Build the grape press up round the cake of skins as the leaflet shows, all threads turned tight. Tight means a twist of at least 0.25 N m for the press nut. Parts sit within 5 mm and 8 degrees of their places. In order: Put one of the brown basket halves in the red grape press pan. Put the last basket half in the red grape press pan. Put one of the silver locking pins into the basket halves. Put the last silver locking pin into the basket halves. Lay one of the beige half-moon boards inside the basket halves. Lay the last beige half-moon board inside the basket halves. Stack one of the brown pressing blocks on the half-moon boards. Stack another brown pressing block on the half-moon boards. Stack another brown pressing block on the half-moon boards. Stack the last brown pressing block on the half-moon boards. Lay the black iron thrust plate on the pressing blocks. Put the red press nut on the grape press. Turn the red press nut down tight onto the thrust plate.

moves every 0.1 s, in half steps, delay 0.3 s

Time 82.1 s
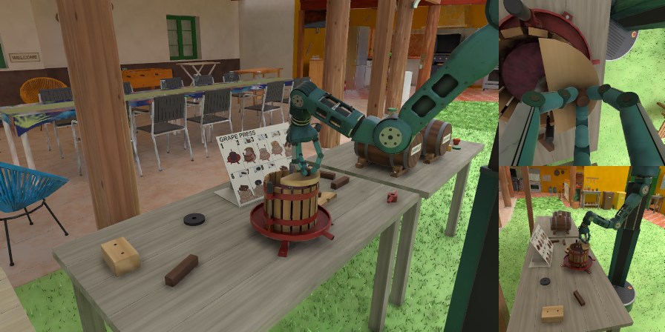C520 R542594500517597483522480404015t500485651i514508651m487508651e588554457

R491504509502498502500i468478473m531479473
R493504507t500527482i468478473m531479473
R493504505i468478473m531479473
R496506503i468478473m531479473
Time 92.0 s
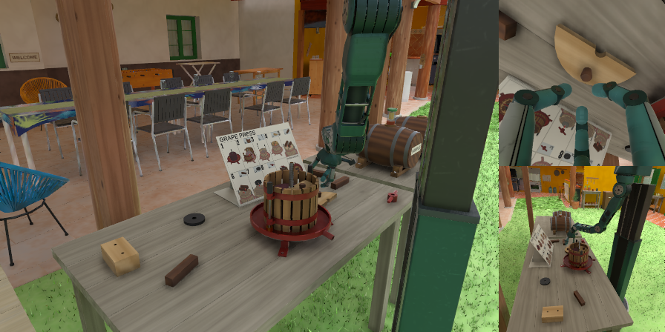C520 R569633570476595519435499424034t500475653i522513652m478513653e566562481

hold
R500512502
R500526502
R500534502
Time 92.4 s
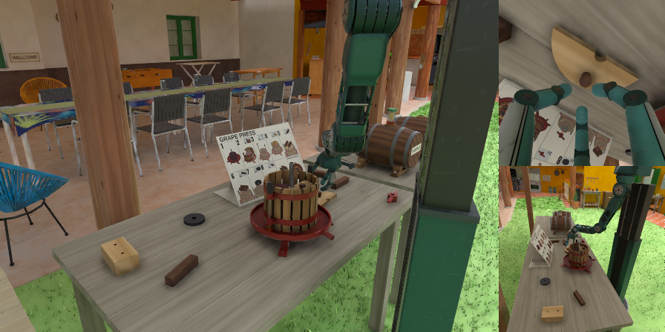C520 R569635570476595520435500424034t500475653i522513652m478513653e566562481

R500534500
R500532498
R500526500t500503500i498499500m503498500
R500516500t500506500i496498500m505497500
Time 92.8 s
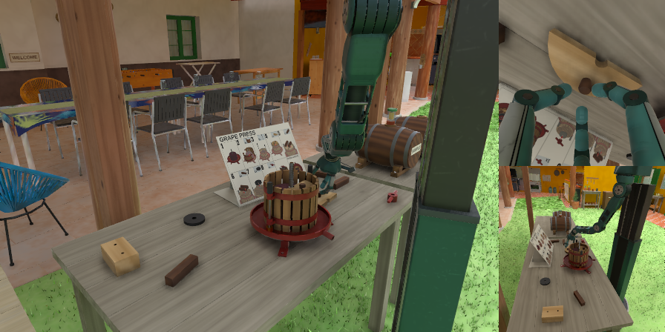C520 R569640570476595520435499424034t500475653i522513652m478513653e566561483

R500508500i496498500m505497500
Rt500506500i496498501m505497500
Rt500506500i497498501m505497500
Rt500506499i496498500m506497499
